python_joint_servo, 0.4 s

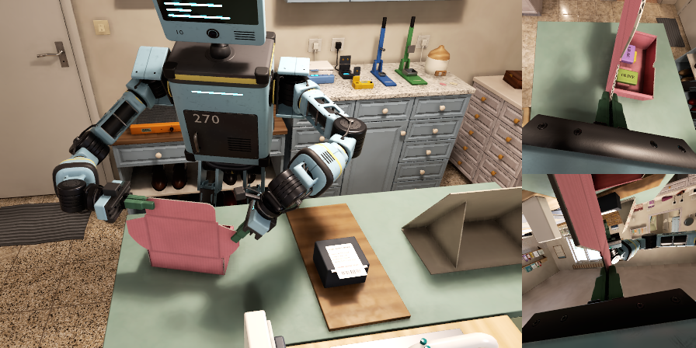R joints 74 30 -47 70 139 -65 102, 588 -82 236, 1 100 0, -100 1 -2, 2. L joints 104 35 -87 71 117 -70 -61, 594 140 157, 1 -59 -81, -100 2 -2, 2. Torso joints 477. Base. Camera 1316 277 870, -81 -9 -57, -12 99 2
right.servo_j([1.298, 0.520, -0.819, 1.213, 2.422, -1.129, 1.775])
right.gripper.move(0.002)
left.servo_j([1.808, 0.609, -1.511, 1.233, 2.050, -1.224, -1.069])
left.gripper.move(0.002)
torso.move(0.477)
base.move(0.000, 0.000, 0.000)

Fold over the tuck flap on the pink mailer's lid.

right.servo_j([1.256, 0.520, -0.765, 1.258, 2.377, -1.137, 1.568])
right.gripper.move(0.003)
left.servo_j([1.809, 0.601, -1.511, 1.217, 2.054, -1.234, -1.071])
left.gripper.move(0.003)
